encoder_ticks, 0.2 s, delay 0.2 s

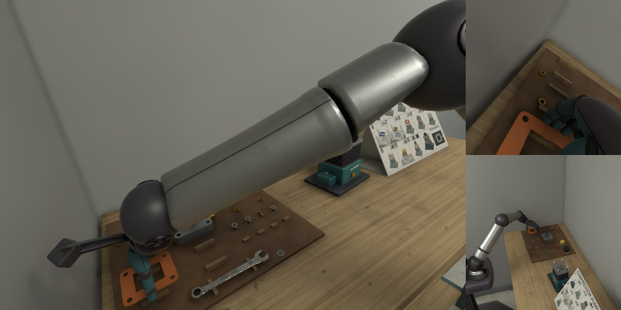R joints -31 49 30 72 -65 48 85, 552 455 45, 0 10 -100, 100 3 0, 81, tips 15 -1 124, 21 95 126, 4 96 125, -13 94 121, -27 92 108. Torso joints 595. Base. Camera 183 429 417, 82 -42 -40, -48 -87 -9
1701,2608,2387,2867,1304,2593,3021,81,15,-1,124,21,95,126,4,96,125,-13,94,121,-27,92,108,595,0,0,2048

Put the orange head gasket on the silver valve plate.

1822,2493,2403,2997,1348,2530,2954,67,15,4,126,21,92,126,4,95,125,-13,92,121,-27,93,108,595,0,0,2048
